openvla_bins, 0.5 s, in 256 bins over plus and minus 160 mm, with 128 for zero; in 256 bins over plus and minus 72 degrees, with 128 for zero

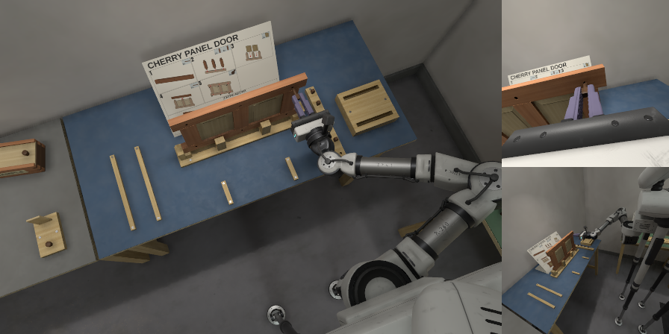R 139 -199 1057, -35 -86 37, 93 -34 10, 11. Base. Camera 1228, 0 -28 -96

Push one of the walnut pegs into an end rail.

125 120 131 128 128 128 1 128 128 128
